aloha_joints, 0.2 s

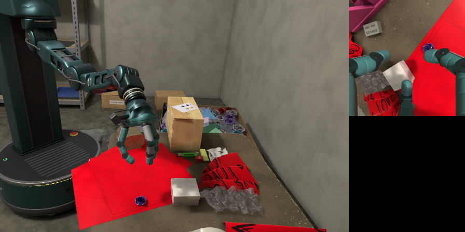R joints 5 70 41 -21 -51 -158, 813 -110 656, 37 -16 -91, -84 36 -40, 56, tips 0 -36 152, 32 18 152, -31 18 152. Torso joints 222. Camera 1221 -540 1064, -54 73 -42, 78 62 8
[0.081, 1.229, 0.720, -0.371, -0.891, -2.755, 0.38, 0.000, -0.036, 0.152, 0.032, 0.018, 0.152, -0.031, 0.018, 0.152, 0.222]

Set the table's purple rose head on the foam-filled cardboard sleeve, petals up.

[0.081, 1.238, 0.719, -0.369, -0.899, -2.759, 0.38, 0.000, -0.036, 0.153, 0.031, 0.019, 0.152, -0.031, 0.019, 0.152, 0.194]
